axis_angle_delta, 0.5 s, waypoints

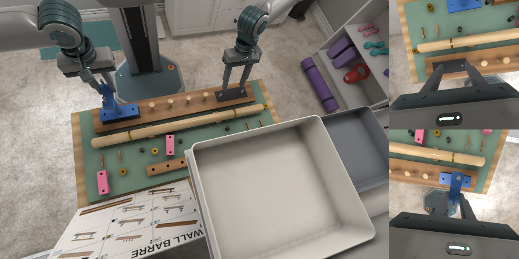R 469 -136 201, -1 0 -100, 0 -100 0, 32. L 503 350 131, 26 1 -97, 1 -100 0, 69. Base. Camera 838 16 772, -27 18 -95, 25 96 11

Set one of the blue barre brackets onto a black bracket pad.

right position: 0.0 -0.1 -0.6; rotation: -0.36 -0.93 0.07 0.7; gripper: 0.0
left position: 3.7 -1.5 1.4; gripper: 4.6
base: 0.0 0.0 0.0
